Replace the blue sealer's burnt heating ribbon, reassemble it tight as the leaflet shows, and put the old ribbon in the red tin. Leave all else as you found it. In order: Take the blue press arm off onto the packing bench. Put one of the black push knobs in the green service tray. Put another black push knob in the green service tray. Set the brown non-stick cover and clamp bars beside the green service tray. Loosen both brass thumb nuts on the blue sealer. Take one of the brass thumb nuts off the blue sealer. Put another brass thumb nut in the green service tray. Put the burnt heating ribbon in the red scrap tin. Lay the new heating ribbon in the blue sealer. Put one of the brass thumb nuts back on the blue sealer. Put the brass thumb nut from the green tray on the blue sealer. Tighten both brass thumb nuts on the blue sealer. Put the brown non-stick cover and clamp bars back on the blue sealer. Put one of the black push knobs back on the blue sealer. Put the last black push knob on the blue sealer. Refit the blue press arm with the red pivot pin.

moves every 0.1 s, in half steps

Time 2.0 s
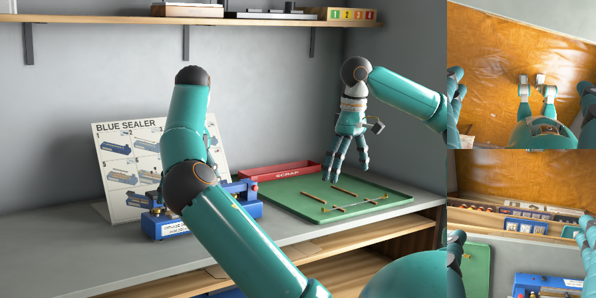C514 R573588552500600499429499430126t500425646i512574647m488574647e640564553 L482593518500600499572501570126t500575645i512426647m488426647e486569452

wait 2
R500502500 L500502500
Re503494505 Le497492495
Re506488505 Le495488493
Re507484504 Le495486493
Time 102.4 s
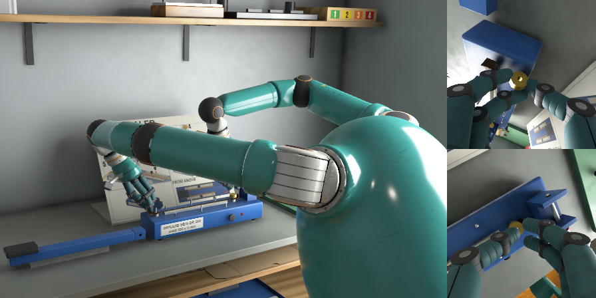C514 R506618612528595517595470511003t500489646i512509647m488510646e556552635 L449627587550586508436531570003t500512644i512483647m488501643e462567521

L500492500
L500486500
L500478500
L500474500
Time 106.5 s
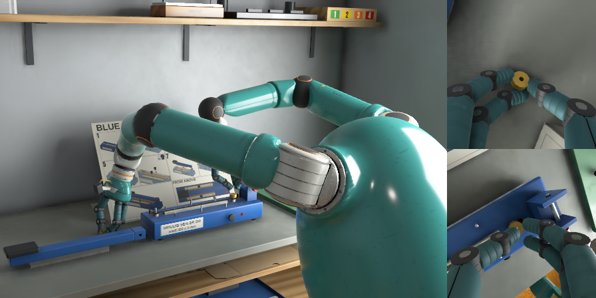C514 R506618612528595517595470511003t500489646i512509647m488510646e556553635 L421642577472595486424487564005t500514646i512484646m488501642e462557521

Lt500502500i500497500m500497500
L500502500t500503499i500496500m500496500
Lt500506499i500493500m500489501
Lt500508500i500489501m500482504
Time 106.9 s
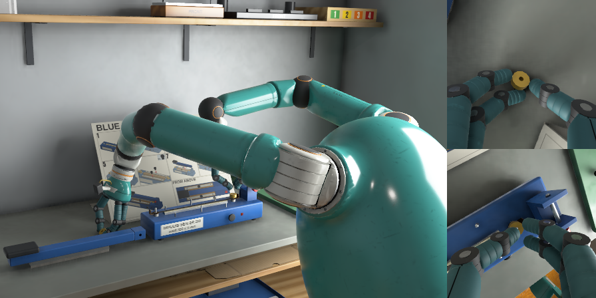C514 R506618612528595517595470511003t500489646i512509647m488510646e556553635 L421642578472595486424487563013t500519645i512480646m488497642e462557521

Lt500506500i500488501m500478504
Lt500503500i500489501m500477505
Lm500477505
Lm500478505
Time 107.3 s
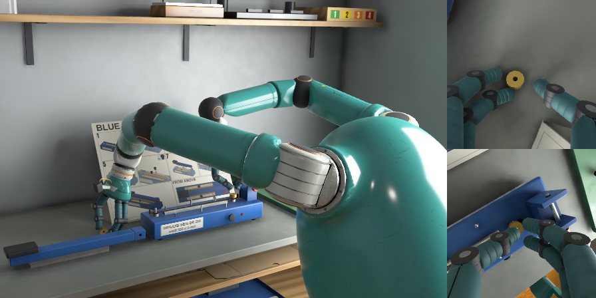C514 R506618612528595517595470511003t500489646i512509647m488510646e556553635 L421641578471595486424486563029t500523645i512469647m488484643e462557521

Li500503500m500478505
Li500507500m500478505
Li500509500m500478505
hold
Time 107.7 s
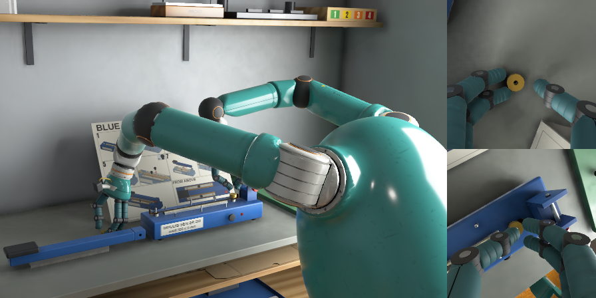C514 R506618612528595517595470511003t500489646i512509647m488510646e556553635 L421640578472595487424486563028t500523645i512475647m488480644e463556521

L503510497t500499500i500505500m500492504
L502506496t500497499i500502499m500497502
L502502496t500490497i500505498m500503501
Lt500485495i500510497m500507499
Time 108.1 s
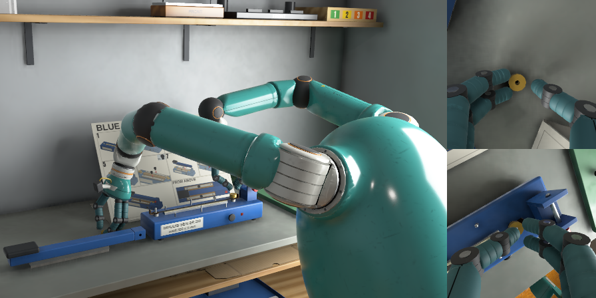C514 R506618612528595517595470511003t500489646i512509647m488510646e556553635 L421640578472595486424487563019t500518644i512480645m488483644e462556521

Li500508498
L500500500t500507503i500497502m500495503
L500496500t500512505m500493503
L500488500t500514505
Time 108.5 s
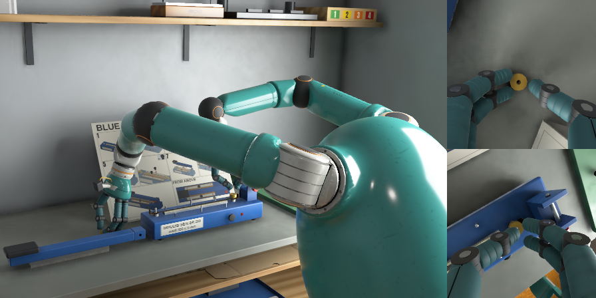C514 R506618612528595517595470511003t500489646i512509647m488510646e556553635 L421640577472595486424487563021t500519645i512480646m488482646e462556521

L500484500500504497500t500506501m500494501
L499484499504512489500t500501500m500498500
L498488494506522479500
L498490491508532469500
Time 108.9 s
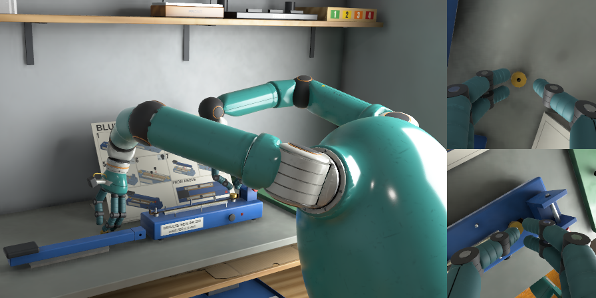C514 R506618612528595517595470511003t500489646i512509647m488510646e556553635 L421637577481598492431493572026t500522646i512479647m488478647e461555517

L498492494509536465500m500501500
L496494496510532469500
L499496496508524476500
hold
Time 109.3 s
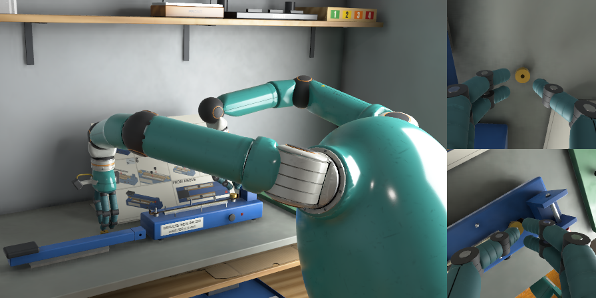C514 R506618612528595517595470511003t500489646i512509647m488510646e556553635 L421635576501600500447500585026t500522646i512479647m488479647e458560513

L500500500500504497500
L500500500
hold
hold
L497512500t500498500i500502500m500501500
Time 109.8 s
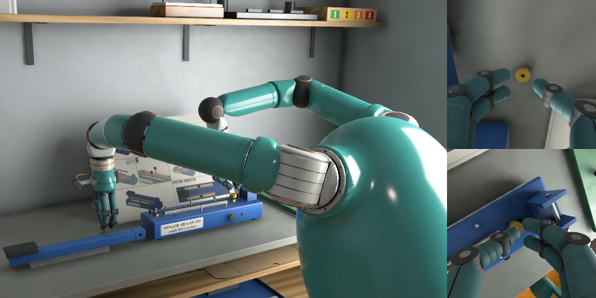C514 R506618612528595517595470511003t500489646i512509647m488510646e556553635 L422635576501600500447501585026t500522646i512479647m488479647e458560513

L496524501t500495499i500504499m500504499
L496528504t500498499i500502499m500502499
L496524504t500501500i500501500m500501500
L499520501t500502500i500499500
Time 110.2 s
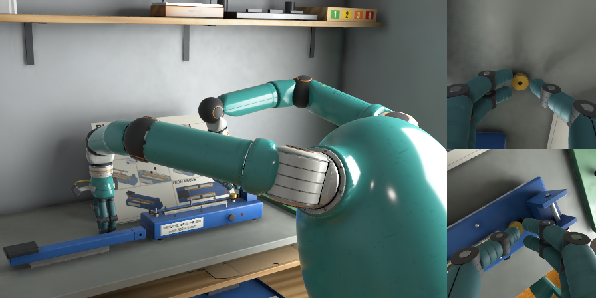C514 R506618612528595517595470511003t500489646i512509647m488510646e556553635 L421640577501600500447501585021t500519645i512482646m488482646e459564515

L500514500m500499501
L500508500
Lt500500501
Li500499501
hold
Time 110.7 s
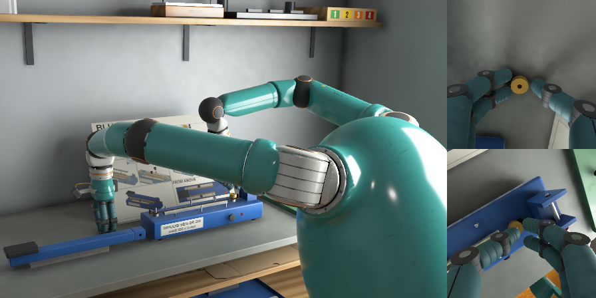C514 R507618612528595517595470511003t500489646i512509647m488510646e556553635 L420641577501600500447501585022t500520645i512481646m488481647e459565515

Lt500497500i500503500m500504500
Lt500495500i500504500m500505500
Li500505500
Lt500495500i500505500m500505500
Lt500495500i500505500m500505500
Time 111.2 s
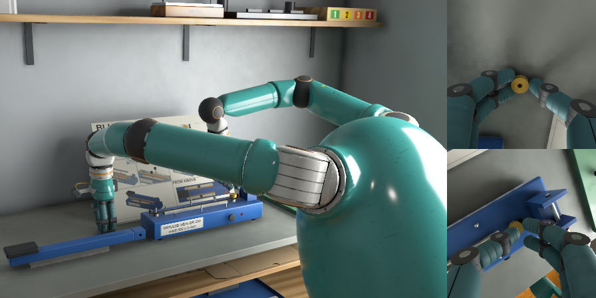C514 R506618612528595517595470511003t500489646i512509647m488510646e556553635 L420641577501600500447500585015t500517646i512485646m488485647e459564515

Lt500494500i500505500m500505500
Lt500499499i500505500m500501500
Lt500494498i500502499m500503499
Lt500486494i500508496m500509496
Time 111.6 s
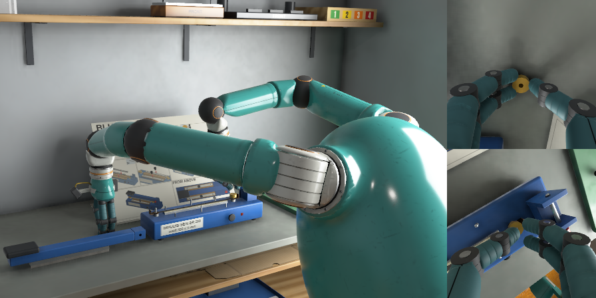C514 R506618612528595517595470511003t500489646i512509647m488510646e556553635 L420641577500600501447500585012t500517646i512488647m488487647e459564515

Lt500478490i500512494m500514494
Lt500477489i500514494m500516493
Lt500479490i500514494m500516493
hold
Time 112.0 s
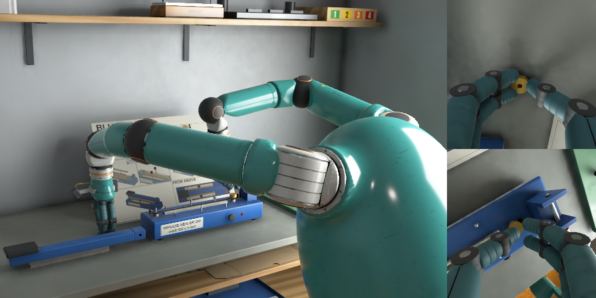C514 R506618612528595517595470511003t500489646i512509647m488510646e556553635 L420641577501600500447500585008t500514645i512489646m488488646e459565515

hold
R500500500510528505500t500492500i500509500m500508500 L501498499
R501500501518558511500t500490500i500510500m500510500 L503486497
R501498501525580516500e502484496 L503468497
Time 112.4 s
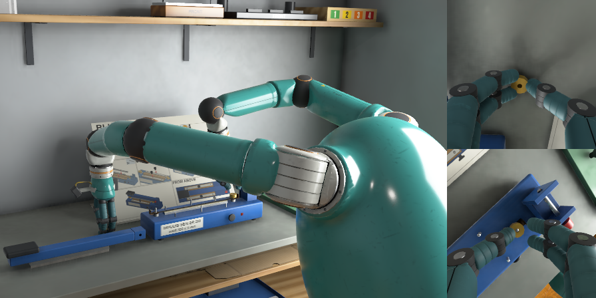C514 R507618612528594517595475481017t500482646i512516646m488516646e556552635 L421640577501600500447501585008t500514645i512489646m488488646e459564515

R503498503527596519500 L504456496
R501498501531606520500e500484494 L518452487
R500502503531606520500 L531452478
R501500501531606520500e500484494 L539450471
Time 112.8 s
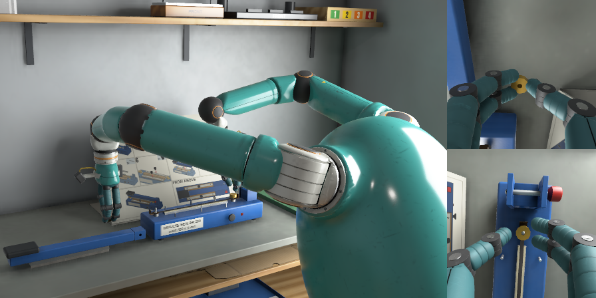C514 R507618613528594517554499416022t500479646i512519647m488519646e556549634 L425629573501600500447500585008t500514645i512489646m488488646e458556509

R503500500531608520500 L540452467
R503498500531606520500e502480493 L540454467499498499500
R503502500531606520500 L543456467
R501500499533606522500e499478490 L543456467
